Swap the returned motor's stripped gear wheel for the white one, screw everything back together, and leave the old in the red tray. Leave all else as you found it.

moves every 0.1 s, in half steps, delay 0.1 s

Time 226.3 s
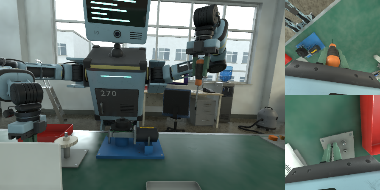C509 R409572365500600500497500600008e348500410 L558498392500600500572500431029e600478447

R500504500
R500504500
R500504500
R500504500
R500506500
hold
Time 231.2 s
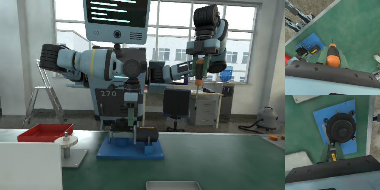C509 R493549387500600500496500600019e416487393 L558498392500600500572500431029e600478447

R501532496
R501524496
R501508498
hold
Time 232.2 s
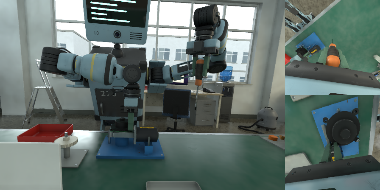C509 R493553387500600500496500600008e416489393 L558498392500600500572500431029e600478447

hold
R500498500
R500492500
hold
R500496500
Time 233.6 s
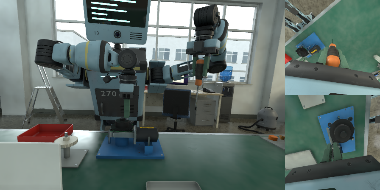C509 R487540385500600499496501600008e412483393 L558498392500600500572500431029e600478447

R379494466e385494503
R377498465e387496511
R377500465
R376502467
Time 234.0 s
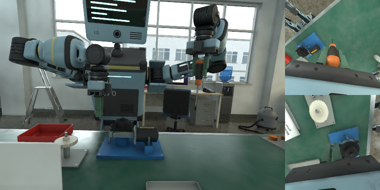C509 R457539376500600500496500600008e382482395 L558498392500600500572500431029e600478447

R377500465
R379508466
R386528468e418516536
R398552471
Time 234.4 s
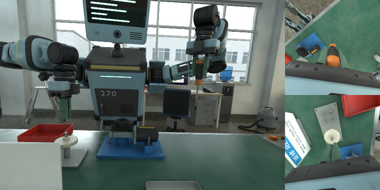C509 R434540370500600500496500600008e365485400 L558498392500600500572500431029e600478447

R421584477
R446606486
R472598490
R489578495
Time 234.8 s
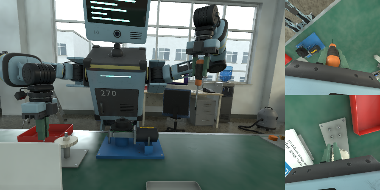C509 R418562366500600500496500600008e353496406 L558498392500600500572500431029e600478447

R498544499500500500500
hold
hold
hold
R500500500
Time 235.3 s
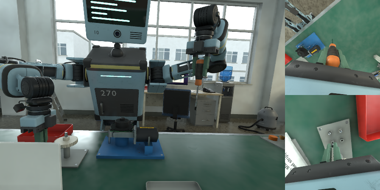C509 R418567366500600500496500600008e353499406 L558498392500600500572500431029e600478447

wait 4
R502502501
R502506499
R502510499
R500510500
R500510500
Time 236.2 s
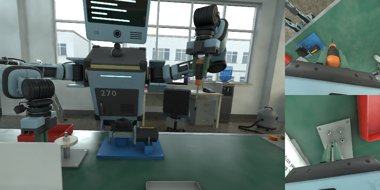C509 R418569365500600500496500600008e354500406 L558498392500600500572500431029e600478447

R500512500
R500512500
R500512500
R500510500
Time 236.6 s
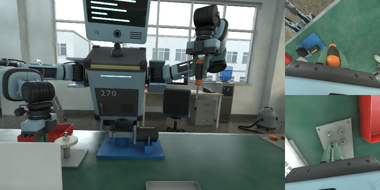C509 R418572365500600500496500600008e354501405 L558498392500600500572500431029e600478447

R500510500e500498500
R500508500e500496500
hold
hold
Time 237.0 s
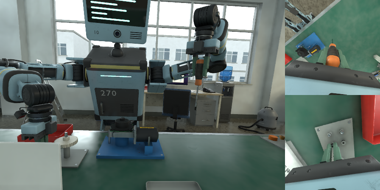C509 R418573365500600500496500600008e354501405 L558498392500600500572500431029e600478447

hold
R500502500500500500510
R500502500500502500508
hold
R500498500500500500500
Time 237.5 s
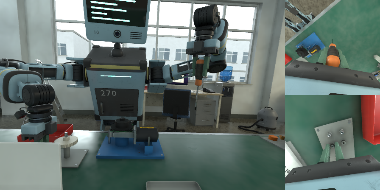C509 R418573365500600500497500600016e354501405 L558498392500600500572500431029e600478447

hold
hold
hold
R501466502
R505428503
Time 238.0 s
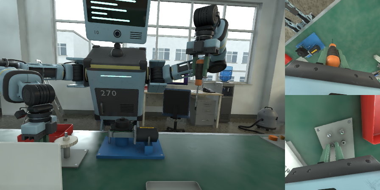C509 R418573365500600500497500600016e354501405 L558498392500600500572500431029e600478447

R514402508
R529392516
R551402528e526448488
R572420540e544450481
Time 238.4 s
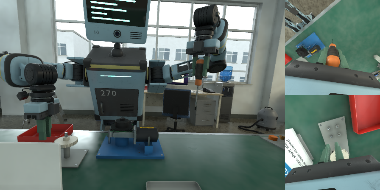C509 R421554367500600500497500600016e354493405 L558498392500600500572500431029e600478447

R590452551e557464474
R601478556500500500503
R605494557
R607498557
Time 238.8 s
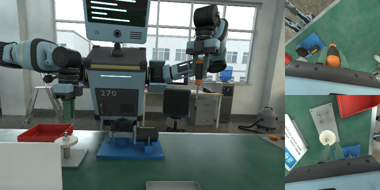C509 R443542379500600500497500600019e371484398 L558498392500600500572500431029e600478447

R606500559
R606502559e599490479
R606502559e603486486
R606502559e603488492
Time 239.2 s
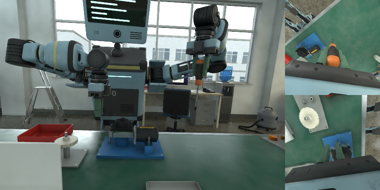C509 R466542392500600500497500600019e392482393 L558498392500600500572500431029e600478447

R605508557
R599518555
R572532540
R542536521
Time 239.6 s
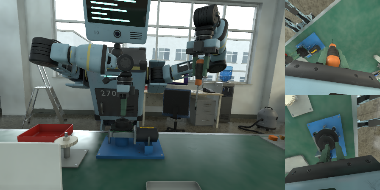C509 R486544403500600500497500600019e410482393 L558498392500600500572500431029e600478447

R516526508
hold
hold
hold
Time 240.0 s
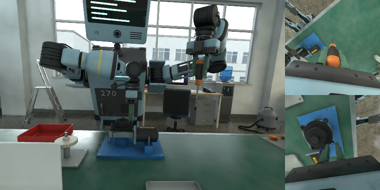C509 R492549406500600500497500600019e416485394 L558498392500600500572500431029e600478447

hold
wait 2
R500518500500500500497
R501532498
R500526500
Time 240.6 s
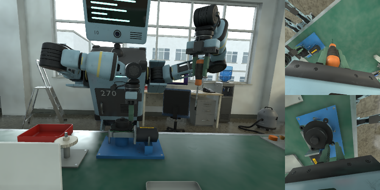C509 R491551406500600500497500600016e416485393 L558498392500600500572500431029e600478447

hold
hold
hold
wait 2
R501500498500500500484
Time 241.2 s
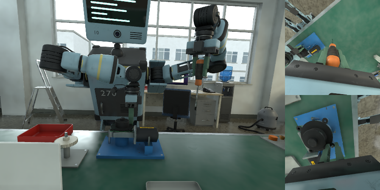C509 R492553406500600500497500600016e416487393 L558498392500600500572500431029e600478447

hold
R500500500
hold
R500498500
R500494500
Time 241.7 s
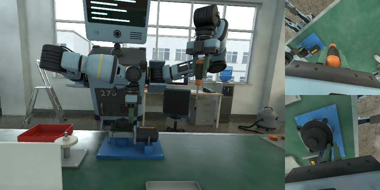C509 R492553406500600500497500600008e416487393 L558498392500600500572500431029e600478447

R500492500
hold
hold
hold
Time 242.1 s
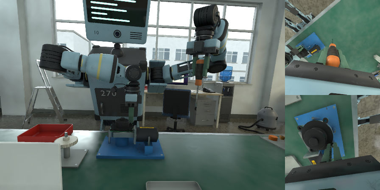C509 R492552406500600500497500600008e416487393 L558498392500600500572500431029e600478447

hold
R500470500
R498442499
R489442495
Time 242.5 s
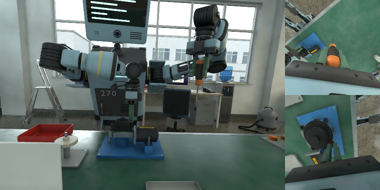C509 R491546406500600500497500600008e415483394 L558498392500600500572500431029e600478447

R476458489
R442472476
R411484462e408488496
R396494456
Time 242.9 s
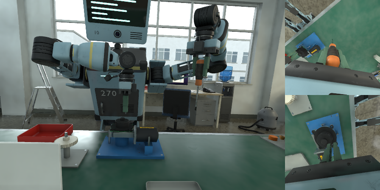C509 R480539401500600500497500600008e403480393 L558498392499600500572500431029e600478447

R392498455
R392498455
R393500453
R393500453
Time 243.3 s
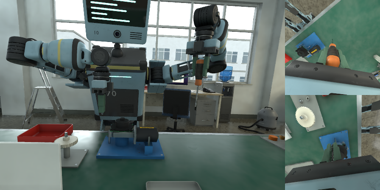C509 R459539392500600500497500600008e385481395 L558498392500600500572500431029e600478447

R394500455e406506533
R392504455
R394512455
R404536458
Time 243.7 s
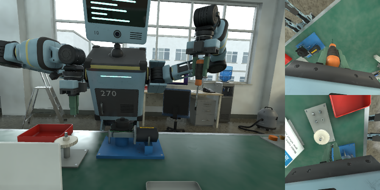C509 R435540382500600500497500600008e363484402 L558498392500600500572500431029e600478447

R417560461
R439586471500498500500e459540522
R459600483e478544511
R479590492499500502500e493540502
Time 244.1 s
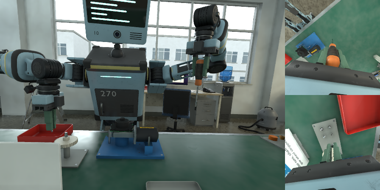C509 R418557375500600500496500600008e350494409 L558498392500600500572500431029e600479447

R493570496e501530498
R499538498
R499516502
hold
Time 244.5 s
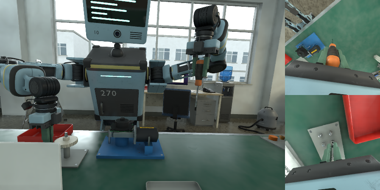C509 R417567374500600500496500600008e350499408 L558498392500600500572500431029e600478447

hold
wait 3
R500502500
R499506502
R499510502
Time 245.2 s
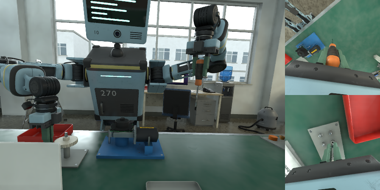C509 R417567374500600500496500600008e350499408 L558498392500600500572500431029e600478447

R500510500
R500510500
R500512500
R500512500
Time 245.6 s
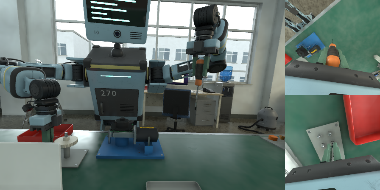C509 R417570374500600500496500600008e350500408 L558498392500600500572500431029e600478447

R500510500
R500510500
R500512500
R500508500
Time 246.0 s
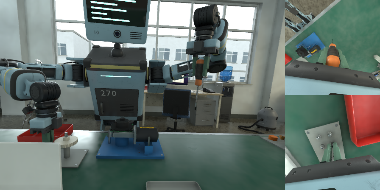C509 R417572374500600500496500600008e350501408 L558498392500600500572500431029e600478447

hold
R500500500
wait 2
R500500500501500498510
R500500500501500498508
R498500499500500500500
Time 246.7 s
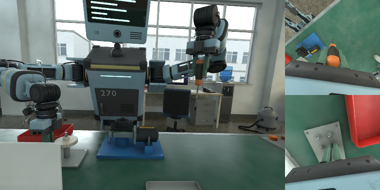C509 R417573374500600500496500600012e350501408 L558498392500600500572500431029e600478447

hold
R500500500
hold
hold
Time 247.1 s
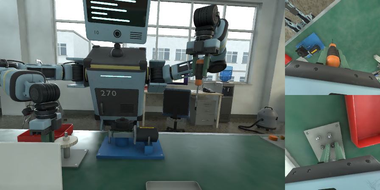C509 R417573374500600500496500600016e350502408 L558498392500600500572500431029e600478447

hold
hold
R500464500
R504426501
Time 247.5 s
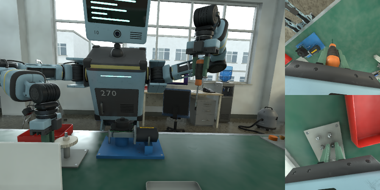C509 R417573374500600500496500600016e350502408 L558498392500600500572500431029e600478447

R514398504e502450501
R526390511500500500505e512446495
R547394517e529448483
R568410524502500501507e548454475
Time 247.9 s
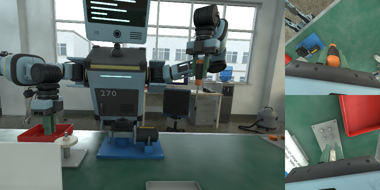C509 R421550376500600500497500600021e352490407 L558498392500600500572500431029e600478447

R592438529e567462464
R607470535500500500504e586472459
R616488539e596478459
R616496539500500500505
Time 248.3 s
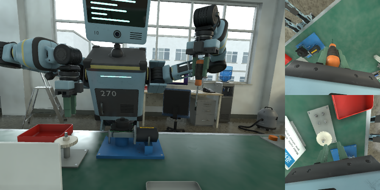C509 R442538382500600500496500600029e370482399 L558498392500600500572500431029e600478447

R616502539
R616502539500500500505
R614502539
R605504534e601492494
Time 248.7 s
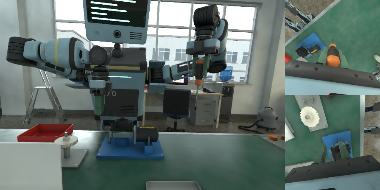C509 R465538390499600500496500600039e388481394 L558498392500600500572500431029e600478447

R578510525
R546514514
R519510507
hold
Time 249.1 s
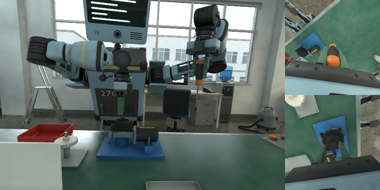C509 R482540396499600500496500600039e405481393 L558498392500600500572500431029e600478447

hold
hold
hold
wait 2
R501516498500500500495
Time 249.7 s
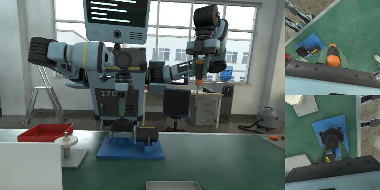C509 R483541396500600500496500600039e406481393 L558498392500600500572500431029e600478447

R501532496
R501532498
R500520500
R500510500
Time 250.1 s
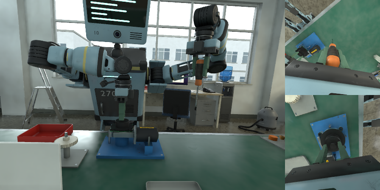C509 R483547396500600500496500600034e406484392 L558498392500600500572500431029e600478447

R500504500
hold
hold
R500500500501500498466
hold
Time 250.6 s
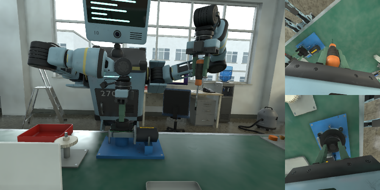C509 R483547396500600500496500600034e406485392 L558498392500600500572500431029e600478447

R500500500500500500500
hold
R500498500
R500494500
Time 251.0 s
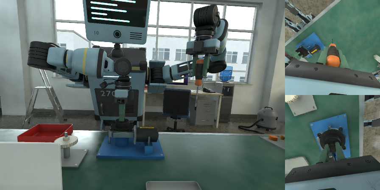C509 R483547396500600500496500600020e406485392 L558498392500600500572500431029e600478447

R500490500
hold
hold
hold
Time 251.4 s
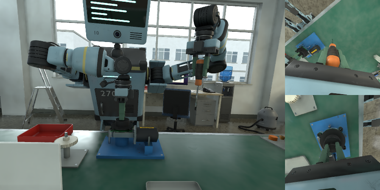C509 R483546396500600500496500600020e406484392 L558498392500600500572500431029e600478447

R500472500
R499444498
R495442480
R493458457
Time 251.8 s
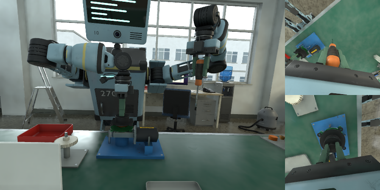C509 R482538395500600500496500600020e405480393 L558498392500600500572500431029e600478447

R487474424
R482486398
R480502387
R481520392
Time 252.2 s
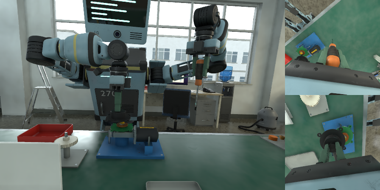C509 R479533377500600501496499600020e404482393 L558498392500600500572500431029e600478447

R483548407
R486576422e512536495
R492598444e514550493
R495606465e510558494
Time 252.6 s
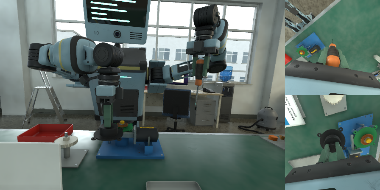C509 R476546358500600501496499600020e407490392 L558498392500600500572500431029e600478447

R498604483
R500588494
R501562498
R500534500
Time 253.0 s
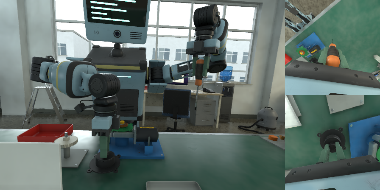C509 R475565354500600501496499600020e408499391 L558498392500600500572500431029e600478447

R500514500
hold
hold
hold
R499504502
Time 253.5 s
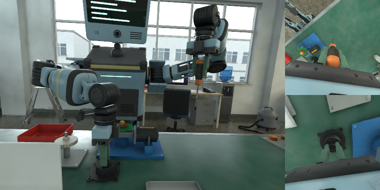C509 R475569354500600500496500600020e408502391 L558498392500600500572500431029e600478447

R500508500
R500500500
hold
hold
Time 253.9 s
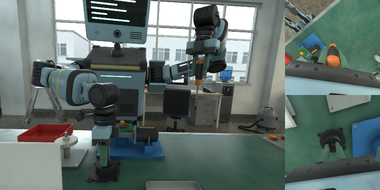C509 R475570354500600500496500600020e408502391 L558498392500600500572500431029e600478447

hold
hold
hold
R500500500500500500515
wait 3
